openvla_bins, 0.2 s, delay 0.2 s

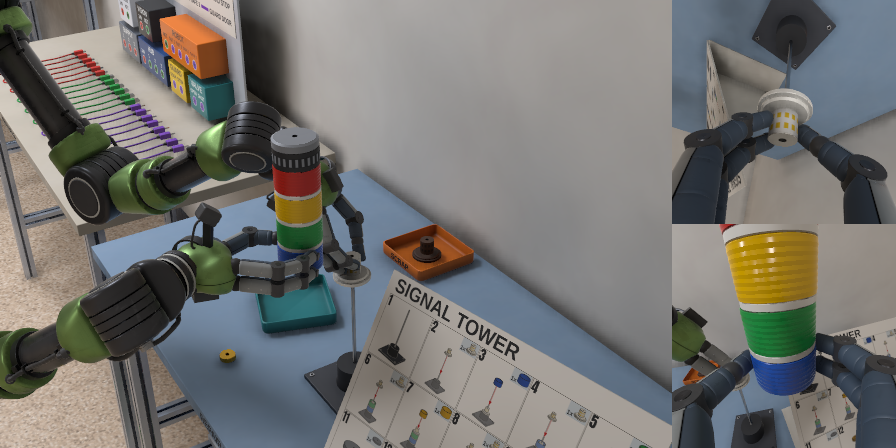R -48 35 1105, 93 -13 35, 37 45 -82, 49, tips 0 -33 145, 12 33 146, -12 33 146. L 22 49 1283, 45 87 21, 48 -43 76, 18, tips 0 18 145, 12 -18 147, -12 -15 146. Base. Camera 923, -3 -86 -50

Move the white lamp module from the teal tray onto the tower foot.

128 128 128 128 128 128 70 128 128 128 128 128 128 128 128 128 129 153 142 128 128 128 5 128 128 128 128 128 128 128 128 128 128 128 128
